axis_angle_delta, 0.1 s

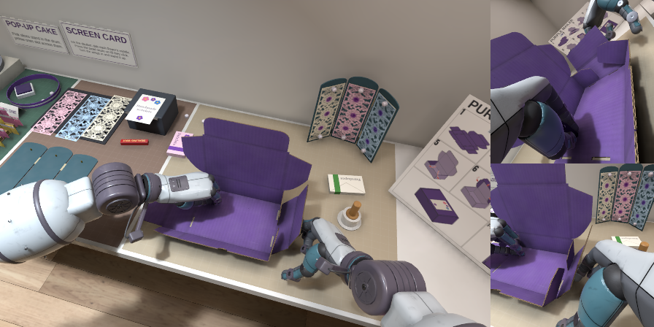R 575 -357 48, -7 54 -84, 100 5 -5, 50, tips 21 10 153, 21 106 155, 8 54 93. L 672 -137 21, 39 -23 -89, -44 81 -40, 0, tips 15 -52 150, 26 -69 156, 9 -56 78. Base. Camera 236 -320 745, 62 14 -77, 26 -97 3

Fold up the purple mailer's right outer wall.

right position: 0.2 1.2 0.6; rotation: -0.99 -0.13 0.00 8.1; thumb: 0.0 0.0 0.0; index: 0.0 0.0 0.0; middle: 0.0 0.0 0.0
left position: 0.2 0.0 -1.4; rotation: -0.24 0.80 -0.54 0.8; thumb: 0.8 -1.0 -0.3; index: 0.2 1.9 -0.7; middle: 0.0 0.0 0.0
base: 0.0 0.0 0.0
